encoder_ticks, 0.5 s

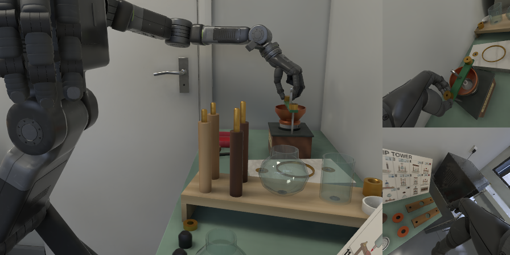R joints 116 102 -96 132 -120 104 -100, 288 -500 348, 0 0 -100, 50 -87 0, 96, tips 15 -12 123, 21 106 124, 4 106 125, -13 107 122, -28 104 102. L joints 66 54 -69 74 85 -49 -17, 586 342 185, 4 1 -100, -86 50 -3, 15, tips 16 -33 123, 23 -64 125, 5 -62 124, -10 -42 56, -22 -42 51. Torso joints 373. Base. Camera 440 -759 377, -15 95 -26, 99 15 -3
3367,3214,952,3545,688,3237,907,96,15,-12,123,21,106,124,4,106,125,-13,107,122,-28,104,102,2798,2668,1267,2892,3019,1485,1859,15,16,-33,123,23,-64,125,5,-62,124,-10,-42,56,-22,-42,51,373,0,0,2048

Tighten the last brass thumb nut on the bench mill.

3367,3214,952,3545,688,3237,906,96,15,-12,123,21,106,124,4,106,125,-13,107,122,-28,104,102,2865,2472,1345,2449,3262,1119,1073,0,16,-53,115,22,-52,121,5,-52,120,-10,-42,56,-22,-42,51,373,0,0,2048
